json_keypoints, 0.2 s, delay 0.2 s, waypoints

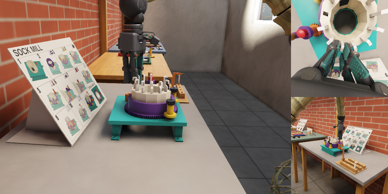R 724 -61 156, -1 1 -100, 47 88 0, 12. Base. Camera 657 751 346, 3 -95 -30, -100 -4 3
{"arm": {"points": [725.3, -61.8, 276.3, 716.6, -74.9, 156.3, 731.6, -46.6, 156.4]}, "base": [0.0, 0.0, 0.000]}

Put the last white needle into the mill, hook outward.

{"arm": {"points": [725.0, -61.7, 291.6, 716.7, -75.3, 171.6, 731.3, -46.9, 171.6]}, "base": [-0.2, 0.0, 0.001]}
